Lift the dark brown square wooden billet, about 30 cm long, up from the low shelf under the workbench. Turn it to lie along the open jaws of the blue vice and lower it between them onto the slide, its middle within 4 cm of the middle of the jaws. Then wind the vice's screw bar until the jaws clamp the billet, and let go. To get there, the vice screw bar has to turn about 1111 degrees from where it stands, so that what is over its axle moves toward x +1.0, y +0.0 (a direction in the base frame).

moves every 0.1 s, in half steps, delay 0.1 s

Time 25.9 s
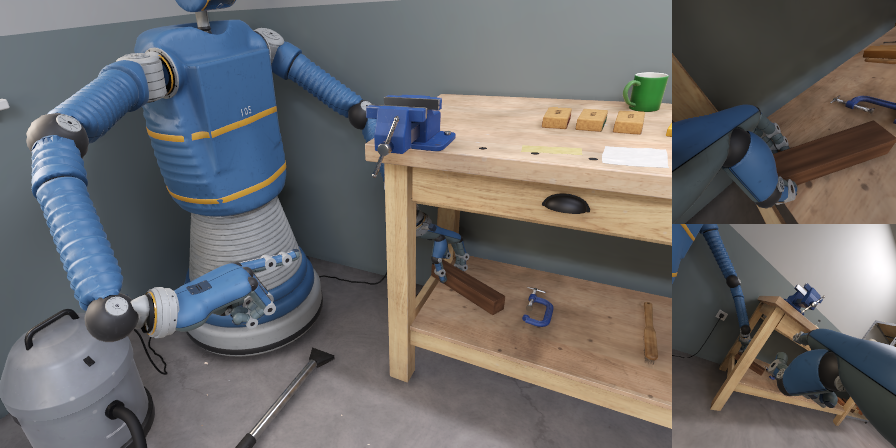C527 R447659445544585531569447549000t568616654i546725660m509557616r483553608e351561477 L589746605512596474418495443050t525466698i542391699m512389700r479433601e515611680

Lr500500506
hold
hold
Lr502502502
Lr502499506
Lr500499506
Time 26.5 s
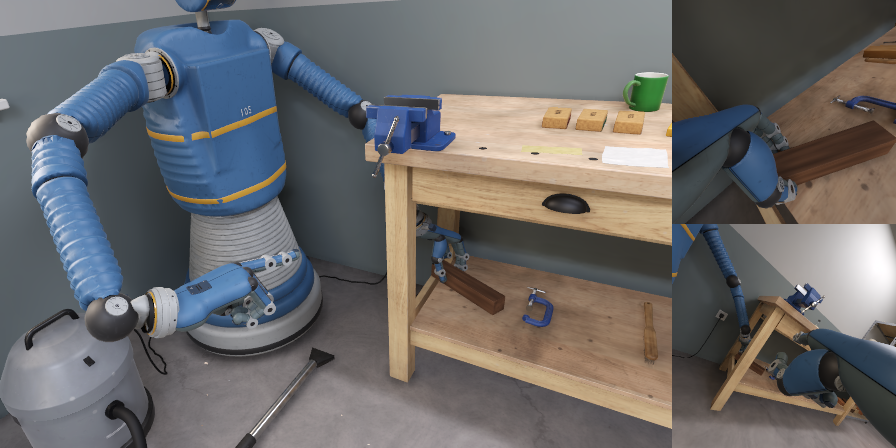C527 R447659445544585531569447549000t568616654i546725660m509557616r483553608e351561477 L589746605512596474418495443050t525466698i542391699m512389700r479433608e515611680

Lr499499506
Lr499498506
Lr500498506
Lr500498506
Lr500498506
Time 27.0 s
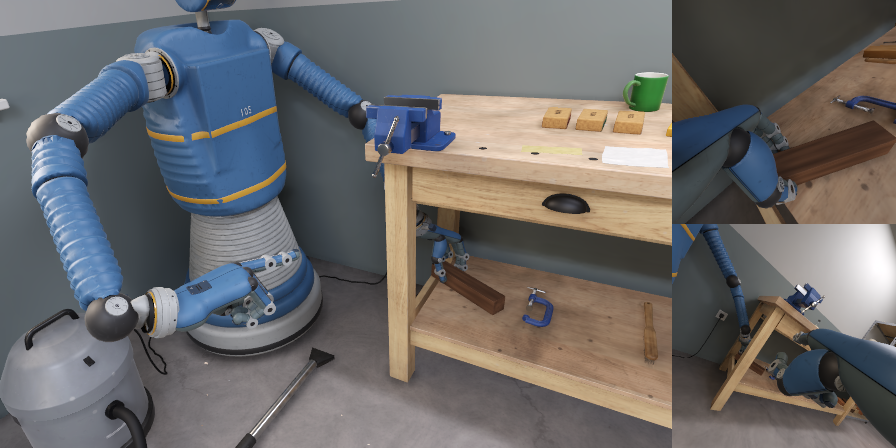C527 R447659445544585531569447549000t568616654i546725660m509557616r483553608e351561477 L589746605512596474418495443050t525466698i542391699m512389700r479431619e515611680

Lr499497506
hold
Lr500497507
Lr500497507
Lr501497507
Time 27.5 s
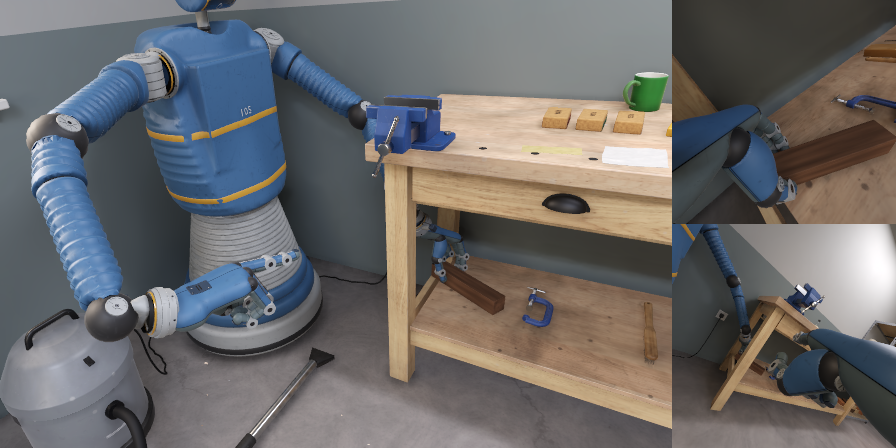C527 R447659445544585531569447549000t568616654i546725660m509557616r483553608e351561477 L588746605511596475418495442050t525465698i542391699m512388701r478430622e515611679

L498498502
L495492505r501496507
L488484508495498495500
L477472512496496491500
L469462515496494489500
